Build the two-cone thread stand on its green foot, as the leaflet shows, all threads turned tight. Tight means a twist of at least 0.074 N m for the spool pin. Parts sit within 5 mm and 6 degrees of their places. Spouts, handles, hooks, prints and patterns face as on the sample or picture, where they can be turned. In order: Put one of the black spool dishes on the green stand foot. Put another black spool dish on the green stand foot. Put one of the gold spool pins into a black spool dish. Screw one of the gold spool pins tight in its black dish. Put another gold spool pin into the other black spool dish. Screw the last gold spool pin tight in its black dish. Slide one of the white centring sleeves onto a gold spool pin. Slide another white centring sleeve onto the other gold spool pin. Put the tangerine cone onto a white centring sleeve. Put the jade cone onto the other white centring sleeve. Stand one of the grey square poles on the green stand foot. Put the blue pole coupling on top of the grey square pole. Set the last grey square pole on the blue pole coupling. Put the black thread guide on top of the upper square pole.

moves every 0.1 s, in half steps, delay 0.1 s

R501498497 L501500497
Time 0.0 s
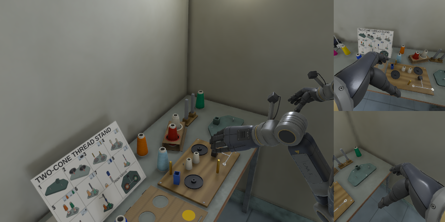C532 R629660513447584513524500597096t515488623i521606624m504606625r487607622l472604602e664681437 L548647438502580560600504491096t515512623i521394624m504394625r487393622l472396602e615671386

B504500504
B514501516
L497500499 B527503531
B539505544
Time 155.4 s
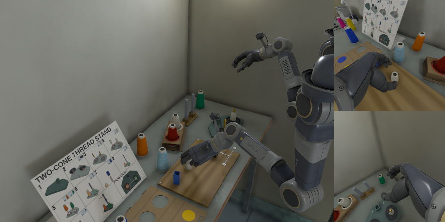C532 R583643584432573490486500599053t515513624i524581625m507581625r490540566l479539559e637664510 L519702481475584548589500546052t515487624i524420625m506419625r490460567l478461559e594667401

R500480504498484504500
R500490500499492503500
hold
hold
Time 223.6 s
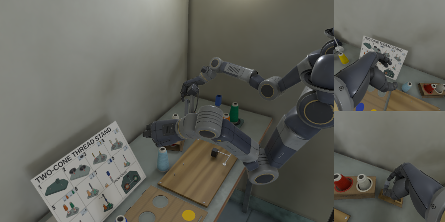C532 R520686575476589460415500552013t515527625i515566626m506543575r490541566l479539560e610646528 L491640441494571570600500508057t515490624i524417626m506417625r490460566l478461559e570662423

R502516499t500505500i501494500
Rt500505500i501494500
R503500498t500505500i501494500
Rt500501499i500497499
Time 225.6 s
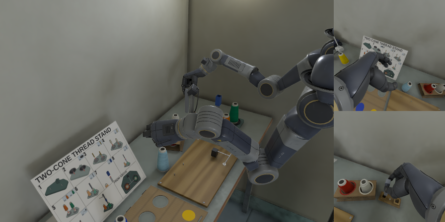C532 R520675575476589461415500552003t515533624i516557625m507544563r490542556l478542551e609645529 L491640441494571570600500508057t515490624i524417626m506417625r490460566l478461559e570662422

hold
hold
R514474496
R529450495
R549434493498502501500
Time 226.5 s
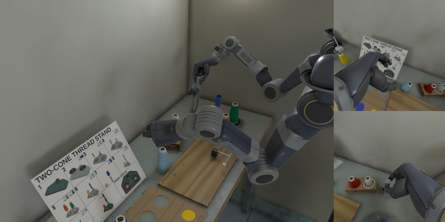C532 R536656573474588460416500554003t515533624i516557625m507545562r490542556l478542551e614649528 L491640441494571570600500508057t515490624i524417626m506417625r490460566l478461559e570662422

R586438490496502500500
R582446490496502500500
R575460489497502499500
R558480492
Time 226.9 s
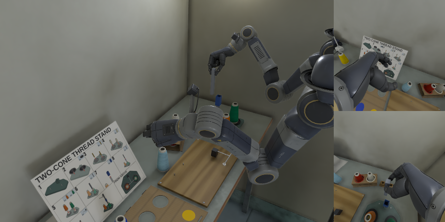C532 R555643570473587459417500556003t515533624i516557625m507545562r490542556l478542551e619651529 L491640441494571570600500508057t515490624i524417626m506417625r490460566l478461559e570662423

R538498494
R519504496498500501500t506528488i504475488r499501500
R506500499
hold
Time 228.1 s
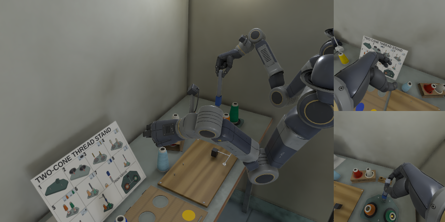C532 R560648570472588461419501559002t516534624i518557625m507545562r489543556l478542551e623655526 L491640441494571570600500508057t515490624i524417626m506417625r490460566l478461559e570662423

R502510499
R502512499
hold
hold
R502522499t506536481i505465479
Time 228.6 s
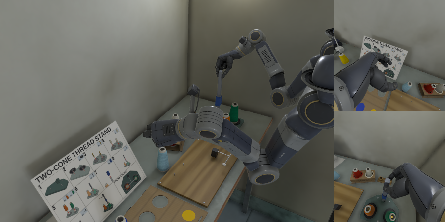C532 R560648570471588461419500559002t517534624i518557625m507545562r489543556l478542551e623655525 L491640441494571571600500508057t515490624i524417626m506417625r490460566l478461559e570662423

R502532496t506539479i506463477
R504540495
R504548495t502538480i507462476
R503548498
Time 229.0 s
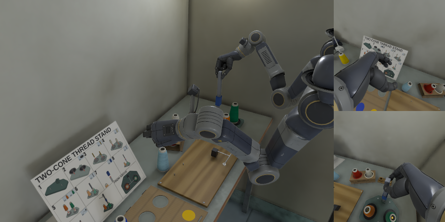C532 R560650570470588462419498559001t518535623i517557625m507545562r489543556l478542551e624656524 L492639441494571571600500508057t515490624i524417626m506417625r490460566l478461559e570662423

hold
hold
hold
R505538497
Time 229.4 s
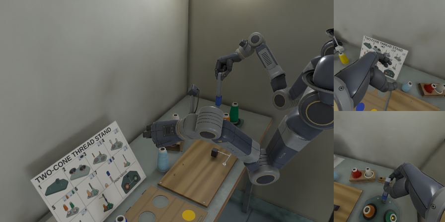C532 R560652570470588462419498559001t518535623i517558625m507545562r489543556l478542551e625657523 L491640441494571571600500508057t515490624i524417626m506417625r490460566l478461559e570662423

R505544497
R503548498
R503548498
hold
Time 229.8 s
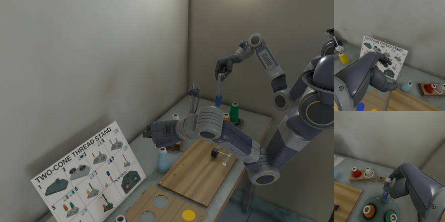C532 R560653570470588462419498559001t517535623i517558625m507545562r489543556l478542551e625657522 L492640441494571571600500508057t515490624i524417626m506417625r490460566l478461559e570662423

hold
R504530500497496495500t503536482i507463478
R504522500497494495500t502533484i506466481
R502516499497494495500t502531486i506468483
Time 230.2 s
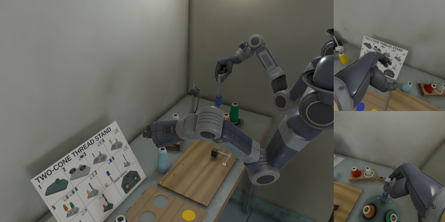C532 R560654570470587462419498558001t518535623i517558625m507545562r489543556l478542551e625657522 L492640441494571571600500508057t515490624i524417626m506417625r490460566l478461559e570662423

R503510498497494495500t502529487i506469484
R503508498i505470485
Rt502528488i506472486
hold
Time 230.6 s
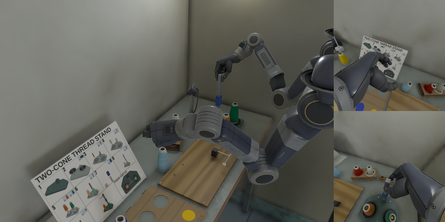C532 R560653570473588460416500555002t517534624i516557625m507545562r489543556l478542551e624656524 L491640441494571570600500508057t515490624i524417626m506417625r490460566l478461559e570662423

Rt502527488i505472486
Rt501521492i504479491
R503504498t500507498i501493498
R503500498t500499500i500501500
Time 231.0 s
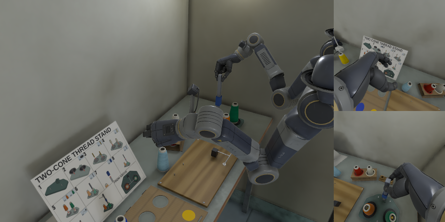C532 R560653570473588460416500555002t517534624i516558625m507545562r489543556l478542551e624656524 L491640441494571570600500508057t515490624i524417626m506417625r490460566l478461559e570662423

R503500498t501498500i500502500
Rt500498500i499503500
Rt500497500i499504500
R502494499t499490500i499512500m500499505r500498503l501498503
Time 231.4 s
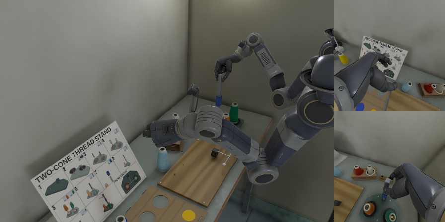C532 R560653570474588459416501555007t517531624i515561625m507545562r489543556l478542551e624656524 L491640442494571570600500508057t515490624i524417626m506417625r490460566l478461559e570662423

R502470499t499491500i500510500m500499504r501497504l501497505
R502448499m500499507r500498507l501498506
R502436499i500502500m500500506
R501438497m500500506r500500504l500500503
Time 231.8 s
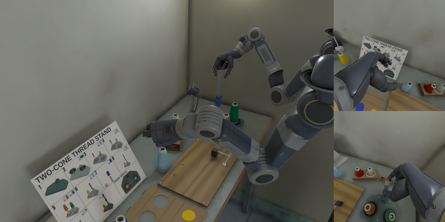C532 R560646570474588459416501555020t516522624i515571625m507543569r490540562l479539556e623654527 L491640441494571570600500508057t515490624i524417626m506417625r490460566l478461559e570662423

R501462497m500500504
Rr500500502l500500502
R502498499
Rr500500501
hold
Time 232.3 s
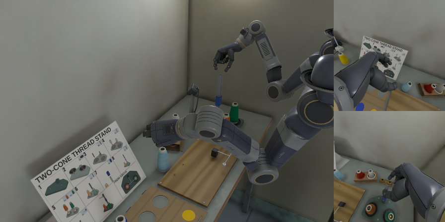C532 R560639570474588459416501555021t516521624i515572625m507543574r490540566l478539559e620650531 L491640441494571570600500508057t515490624i524417626m506417625r490460566l478461559e570662423

B497506500
B491518500
B485530500
B480540500
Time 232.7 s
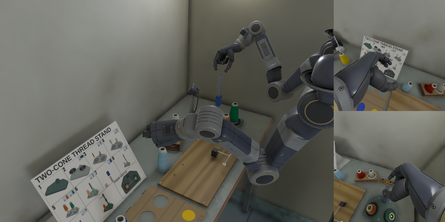C532 R560640568474587459416501555021t516521624i515572625m507543574r490540566l478539560e619650527 L491639440494571570600500508057t515490624i524417626m506417625r490460566l478461559e570662419

B476548500
R500498493 B473554500
B473555500
B474553500
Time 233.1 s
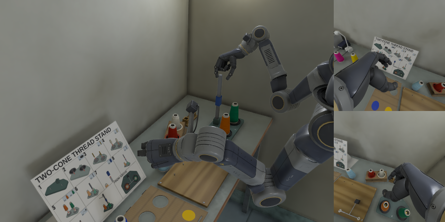C532 R557639543474588459416501555021t516521624i515572625m507543574r490540566l478539560e617651504 L489640415494571571600500508057t515490624i524417626m506417625r490460566l478461559e567662397

B476548500
B479541500
B484531500
B490520500
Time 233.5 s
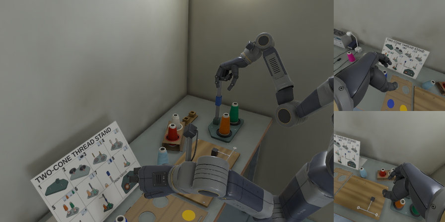C532 R555639519474588460416501555021t516521624i515572625m507543574r490540566l478539560e615650481 L486640391495571571600500508057t515490624i524417626m506417625r490460566l478461559e565662373

B496508500
hold
hold
hold
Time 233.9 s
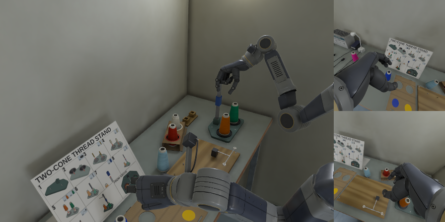C532 R554639514474588459416501555021t516521624i515572625m507543574r490540566l478539560e614650475 L485640386494571571600500508057t515490624i524417626m506417625r490460566l478461559e564662367

hold
hold
hold
hold
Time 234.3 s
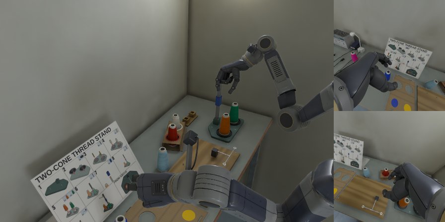C532 R554639515474588459416501555021t516521624i515572625m507543574r490540566l478539560e614651475 L486640386494571570600500508057t515490624i524417626m506417625r490460566l478461559e564662367

hold
hold
Rt499500501
Rt499497501i500505501m499500505
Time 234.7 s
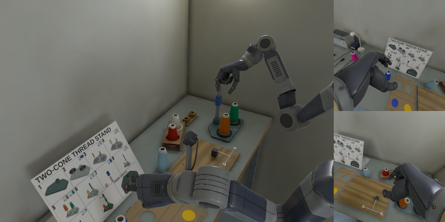C532 R554640515474588459416501555021t516521624i515572625m507543574r490540566l478539560e614651475 L486640386494571570600500508057t515490624i524417626m506417625r490460566l478461559e564662367

Rt499487502i501514502m498505523
Rt500476500i503525500m498527543
Rt501472498i505523498m500552543
Rt501480497i503517497m501551525
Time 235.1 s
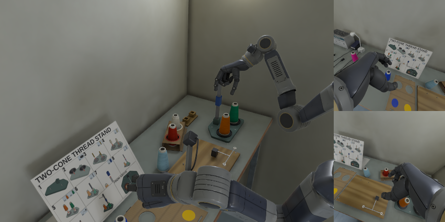C532 R554639514474588459416501555045t514508626i517588627m505549600r490540566l478539560e614651475 L486640386494571570600500508057t515490624i524417626m506417625r490460566l478461559e564662367

Ri505510498m501535507
Rm501517500
Ri503501500
R502500496500502500500t500509501i501493501m500496499
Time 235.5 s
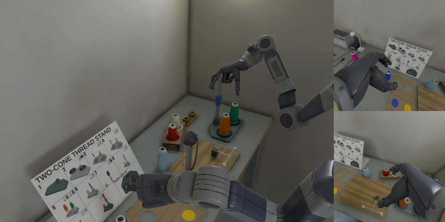C532 R554639515474588459416501555096t515489623i523606624m506603626r490540566l478539560e614651475 L486640386494571570600500508057t515490624i524417626m506417625r490460566l478461559e564662367

R501510495502512499500t500517501i500488501m500489499
R499524491503524498500t499515501i500487501m500488500
R498542485505536497500t499513500i500488500m500487500
R499554482504542495500t500507500i500488500m500487501
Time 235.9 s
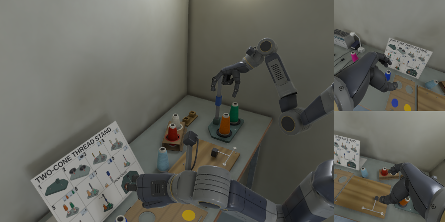C532 R554642514471588463422501562077t515503624i523594625m506595625r490540566l478539560e615653472 L486640386494571570600500508057t515490624i524417626m506417625r490460566l478461559e564662367

R499560482504546495500t500507500i500489500m500488500
R499562482504548495500t500505500i500496500m500495500
R498562480504546495500t500502500
R496562481503546494500t501511499i500495499m500495499r500500499l501500499
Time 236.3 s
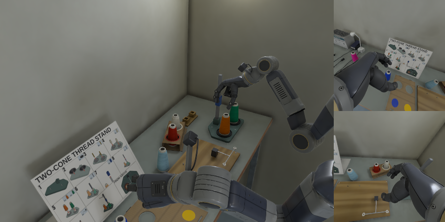C532 R553655511464590476447501585054t515512624i523581626m506581625r490540566l478539560e623662457 L486640386494571570600500508057t515490624i524417626m506417625r490460566l478461559e564662367

R497564483503546494500t500503500i500498500m500498500r500500501l501500500
R497564483503548494500t501513498i500492499m500492499r500500498l501500498
R497566483502548492500t500496500i500501500m500501500r500500501l500500501
R495564484500546493500l500500501
